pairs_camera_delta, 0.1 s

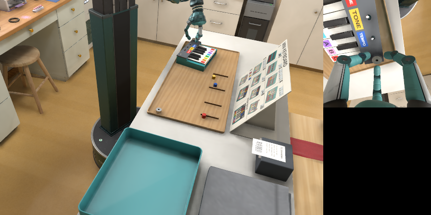R 193 -410 1593, -7 75 65, -38 -63 68, 38, tips 0 -27 152, 24 14 153, -24 14 152. Base. Camera 1575, 7 -75 -65

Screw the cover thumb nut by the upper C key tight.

position x=-1 y=+0 z=+1 rotation rx=+2.3 ry=-20.5 rz=-18.2 grip=-1 thumb thumb_x=+0 thumb_y=+0 thumb_z=+0 index index_x=+0 index_y=+0 index_z=+0 middle middle_x=-1 middle_y=+0 middle_z=+0 | base forward=+0 left=+0 turn_left=+0.0
